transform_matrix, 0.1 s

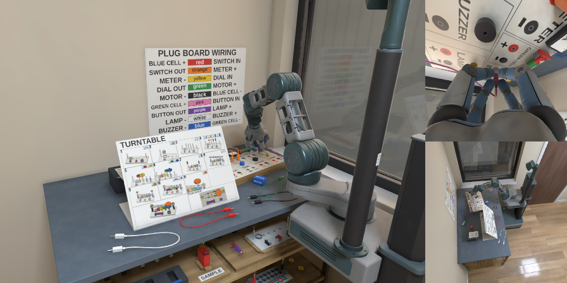R 664 -90 76, 29 -43 -86, 92 -11 37, 17, tips 0 -18 158, 18 0 157, 0 18 157, -18 0 157. Base. Camera -468 866 610, 81 -49 -33, -51 -86 2
matrix: 0.254 0.923 0.289 0.664 0.896 -0.112 -0.430 -0.090 -0.364 0.368 -0.855 0.076; gripper: 0.017; thumb: 0.000 -0.018 0.158; index: 0.018 0.000 0.157; middle: 0.000 0.018 0.157; ring: -0.018 0.000 0.157
base: 0.000 0.000 0.000

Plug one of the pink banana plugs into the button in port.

matrix: 0.255 0.923 0.289 0.664 0.896 -0.113 -0.430 -0.090 -0.364 0.368 -0.856 0.071; gripper: 0.002; middle: 0.000 0.001 0.149; ring: -0.002 0.000 0.149
